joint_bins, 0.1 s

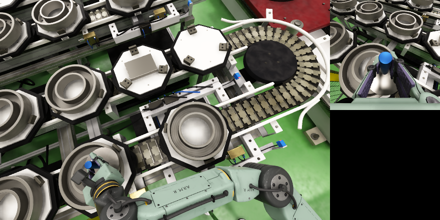R joints -58 108 -78 67 64 -76 -129, 231 776 1061, 18 74 -65, 97 -23 1, 20. Torso joints 571. Camera 323 542 1575, 28 17 -94, 39 -92 -5

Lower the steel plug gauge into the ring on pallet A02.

115 127 126 110 127 131 121 1 128
